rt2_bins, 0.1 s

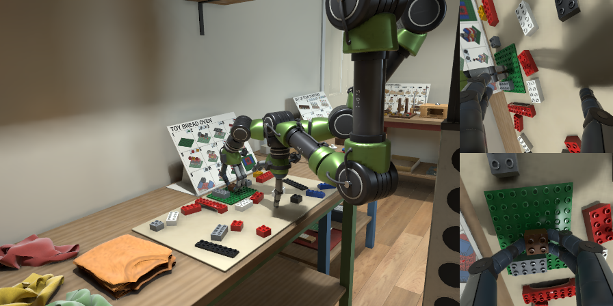R 623 14 846, -6 0 -100, -100 6 6, 26, tips 0 -21 145, 12 22 147, -12 22 147. L 436 63 901, 55 -27 -79, -72 33 -61, 126, tips 0 75 146, 12 -74 147, -12 -74 147. Base. Camera -192 996 1317, 62 -74 -26, -77 -63 -4

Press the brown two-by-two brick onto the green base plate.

0 128 128 128 128 128 128 232 128 128 128 128 128 128 128 128 128 128 128 128 128 128 128 0 128 128 128 128 128 128 128 128 128 128 128 128
